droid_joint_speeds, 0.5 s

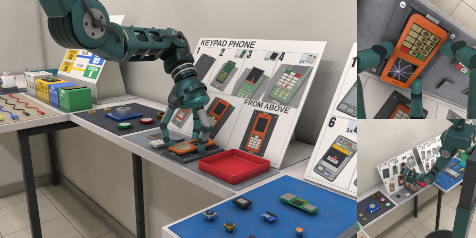R joints 6 18 68 -39 -95 -77, 451 -110 25, 0 0 -100, 33 94 0, 69, tips 0 -43 153, 37 22 153, -37 21 153. Torso joints 812. Base. Camera -264 -535 310, 81 52 -26, 53 -85 -2

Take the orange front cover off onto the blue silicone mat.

[0.01, -0.01, 0.03, 0.00, -0.01, -0.02, 0.67, 0.000, 0.024, -0.007, -0.030, -0.018, -0.010, 0.030, -0.018, -0.010, 0.000, 0.000, 0.000, 0.002]
